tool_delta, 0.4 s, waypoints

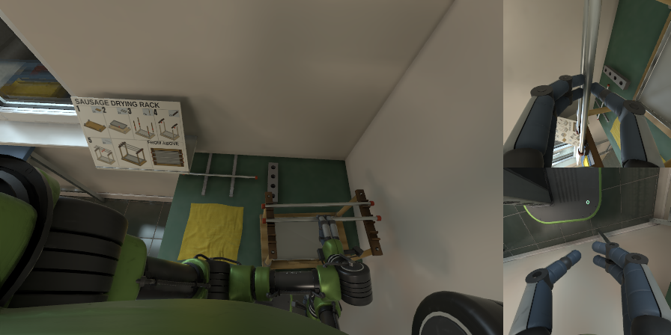R 229 1075 -39, 1 100 7, 20 -7 98, 16, tips 0 -18 145, 12 16 146, -12 16 146. L 232 717 215, -2 34 94, 1 94 -34, 6, tips 0 12 144, 12 -11 146, -12 -10 147. Base. Camera 1825, 0 86 51, 100 0 0

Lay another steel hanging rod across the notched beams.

R500500500500500500499i500500500m500500500 L500509503500500500507t500503500i500497500m500497500 B500500500
